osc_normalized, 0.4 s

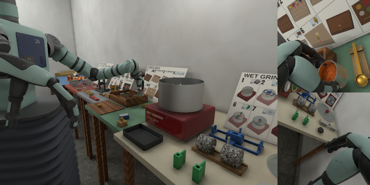R 310 -429 261, 0 0 -100, 100 0 0, 81, tips 13 -10 103, 18 89 104, 3 90 105. L 558 332 124, 0 0 -100, -50 -87 0, 24, tips 13 -14 104, 14 -64 105, 5 -37 54. Base. Camera 445 -671 364, 10 97 -24, 99 -10 -2

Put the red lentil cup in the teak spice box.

[-0.001, 0.004, 0.002, 0.000, 0.000, 0.000, -1.00, 0.000, 0.000, 0.000, 0.000, 0.000, 0.000, 0.000, 0.000, 0.000, -0.199, 0.465, -0.069, 0.000, 0.000, 0.000, 0.78, 0.000, 0.000, 0.000, 0.000, 0.000, 0.000, 0.000, 0.000, 0.000, 0.000, 0.000, 0.000]
